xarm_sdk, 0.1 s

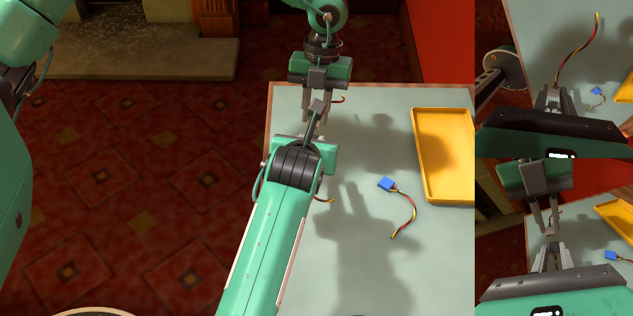R 566 347 100, 15 83 -54, 98 -17 1, 24. L 573 416 97, -5 -28 -96, 98 -18 0, 25. Camera 536 -304 789, -11 65 -75, 99 10 -6
right.set_servo_cartesian([566.2, 346.7, 100.3, 179.4, -57.6, 80.5])
right.set_gripper_position(187)
left.set_servo_cartesian([573.3, 416.3, 97.5, -180.0, 16.6, 79.5])
left.set_gripper_position(192)

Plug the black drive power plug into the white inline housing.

right.set_servo_cartesian([564.3, 353.4, 100.0, 179.5, -57.6, 79.4])
right.set_gripper_position(0)
left.set_servo_cartesian([573.4, 416.4, 97.5, -180.0, 16.6, 79.5])
left.set_gripper_position(1)
